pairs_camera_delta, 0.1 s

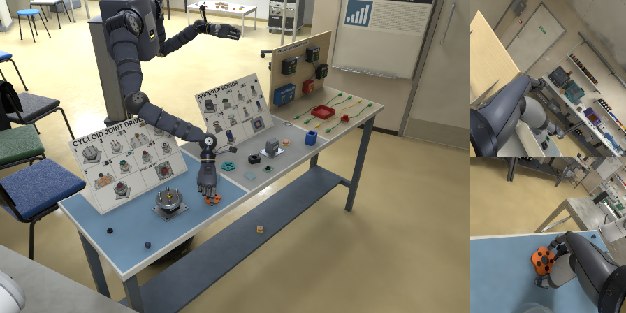R -91 161 1463, -1 83 56, 3 56 -83, 46, tips 15 5 125, 15 87 125, 7 43 73, -10 40 66, -21 39 59. L -36 -623 1826, 28 59 -76, -96 19 -20, 96, tips 15 12 123, 21 -106 124, 4 -106 125, -13 -107 122, -28 -104 102. Base. Camera 963, 1 -83 -56

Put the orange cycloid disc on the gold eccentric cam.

R: position x=+1 y=+2 z=+1 rotation rx=-0.1 ry=+0.0 rz=-0.1 grip=-2 thumb thumb_x=+0 thumb_y=-1 thumb_z=+0 index index_x=+0 index_y=+2 index_z=+0 middle middle_x=+0 middle_y=+0 middle_z=+0 ring ring_x=+0 ring_y=+0 ring_z=+0 little little_x=+0 little_y=+0 little_z=+1 | L: position x=+0 y=+0 z=+0
